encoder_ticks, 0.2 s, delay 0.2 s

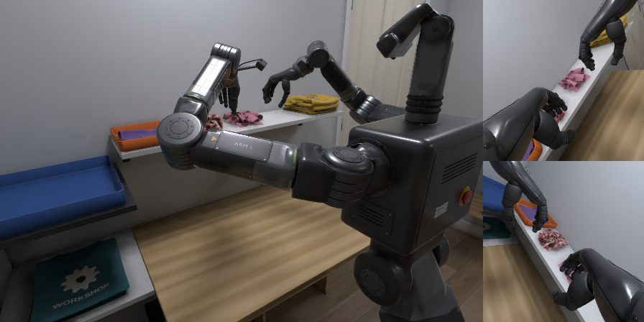R joints 91 17 -47 93 59 -92 33, 514 -9 1340, 22 14 -97, 83 49 26, 40, tips 15 20 124, 21 74 126, 4 74 125, -13 75 122, -27 77 109. L joints 104 49 -67 98 85 -74 23, 514 165 1339, 23 -12 -97, -84 48 -26, 40, tips 15 -19 125, 21 -74 125, 4 -75 125, -13 -75 122, -28 -77 109. Torso joints 390. Base. Camera -305 627 1493, 81 -47 -35, -52 -85 -5
3087,2241,1517,3106,2716,998,2419,40,15,20,124,21,74,126,4,74,125,-13,75,122,-27,77,109,3236,2602,1288,3160,3017,1208,2306,40,15,-19,125,21,-74,125,4,-75,125,-13,-75,122,-28,-77,109,390,0,0,2048

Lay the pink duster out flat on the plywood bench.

3087,2244,1519,3110,2718,997,2420,40,15,19,124,21,74,126,4,74,125,-13,75,122,-27,77,109,3238,2601,1288,3163,3016,1207,2310,40,15,-20,125,21,-74,125,4,-74,125,-13,-75,122,-28,-76,109,390,0,-1,2048
